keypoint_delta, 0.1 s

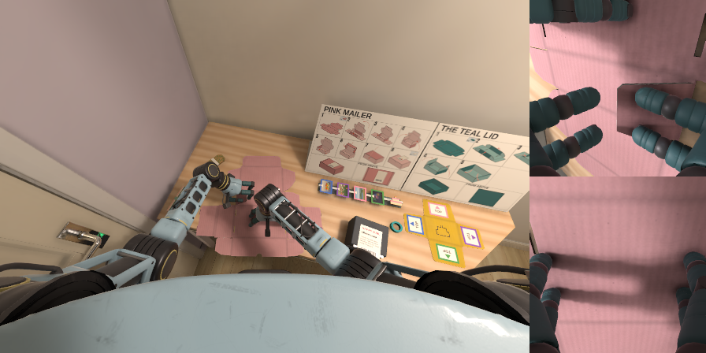R 10 760 238, 0 100 0, -100 0 0, 112, tips 19 -66 131, 19 66 132, -19 66 131, -19 -66 131. L -71 740 333, 57 82 -1, -82 57 1, 25, tips 19 20 110, 19 -21 109, -19 -21 109, -19 20 109. Base. Head 0 60. Camera 775, 0 87 50, 100 0 0

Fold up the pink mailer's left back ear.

R500507499496500497505501502t500505502i500505498m500497502r500500500 L515530501508497499513487499t500500500i500500500m500500500r500500500 B500500500
